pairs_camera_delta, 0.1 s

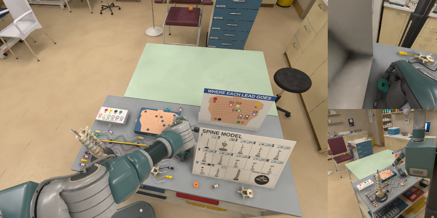R 140 280 987, 43 66 62, -44 75 -50, 18, tips 18 23 106, 17 69 107, 6 44 71, -10 40 63, -21 39 57. Base. Camera 969, -5 -58 -82

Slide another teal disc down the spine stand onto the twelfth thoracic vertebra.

position x=+0 y=-1 z=-3 grip=-15 thumb thumb_x=-1 thumb_y=+7 thumb_z=-1 index index_x=+1 index_y=-8 index_z=-2 middle middle_x=+0 middle_y=+0 middle_z=-2 ring ring_x=+0 ring_y=+0 ring_z=-2 little little_x=+0 little_y=+0 little_z=-1
